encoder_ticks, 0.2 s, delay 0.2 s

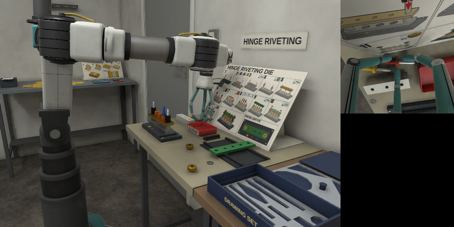R joints 90 16 -90 63 -90 89 -2, 620 14 22, -8 2 -100, -65 -76 4, 30, tips 0 -22 200, 18 10 200, -18 11 200. Torso joints 281. Base. Camera 28 -931 356, 40 88 -27, 91 -42 0
3074,2226,1025,2769,1023,3059,2027,30,0,-22,200,18,10,200,-18,11,200,281,0,0,2048

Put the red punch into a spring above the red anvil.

3068,2223,1022,2763,1019,3055,2029,23,0,-17,200,14,8,200,-15,8,200,281,0,0,2048
